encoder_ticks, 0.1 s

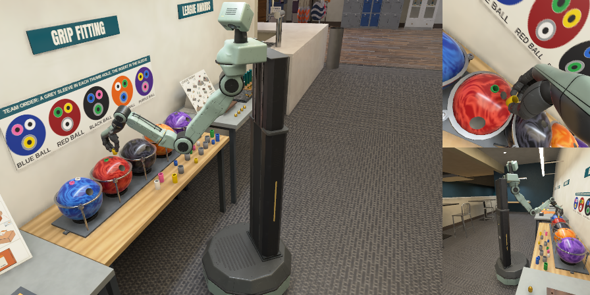R joints 17 33 94 -21 -95 17, 691 -253 269, -8 -8 -99, 72 -70 0, 15, tips 20 38 149, 31 74 150, 8 72 150, -13 52 68. Torso joints 660. Base. Camera 552 1426 1100, -24 -85 -48, -96 29 -4
2243,2429,3113,1810,971,2240,15,20,38,149,31,74,150,8,72,150,-13,52,68,660,0,0,2048

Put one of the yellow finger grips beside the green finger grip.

2223,2462,3043,1774,995,2291,1,20,50,145,30,69,149,7,65,148,-13,52,68,660,0,0,2048
